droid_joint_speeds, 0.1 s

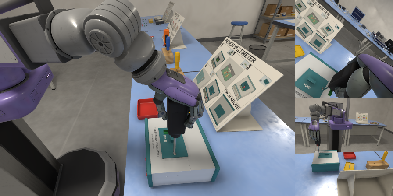R joints 38 98 80 17 -67 -28, 593 -348 265, -3 3 -100, 98 -21 -3, 36, tips 15 22 122, 20 72 123, 4 73 123, -13 68 120, -27 68 108. Torso joints 653. Camera 485 -587 517, 13 78 -61, 97 -22 -7

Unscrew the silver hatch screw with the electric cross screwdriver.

[0.00, 0.00, 0.000, 0.00, 0.00, 0.00, 0.78, 0.000, 0.000, 0.000, 0.000, 0.000, 0.000, 0.000, 0.000, 0.000, 0.000, 0.000, 0.000, 0.000, 0.000, 0.000, 0.000]
